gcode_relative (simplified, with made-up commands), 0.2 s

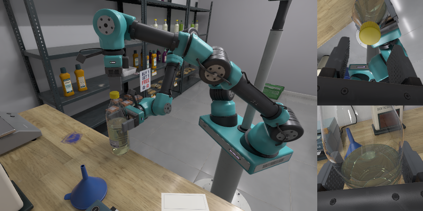R 747 39 153, 87 49 0, 49 -87 -1, 79. L 738 40 316, 0 0 -100, -19 -98 0, 58. Camera 794 612 520, -32 -83 -46, -94 35 2

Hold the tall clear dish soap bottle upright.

T1 G91 G1 X-5.6 Y1.2 Z0.1 A0.0 B0.0 C0.0 S72.6
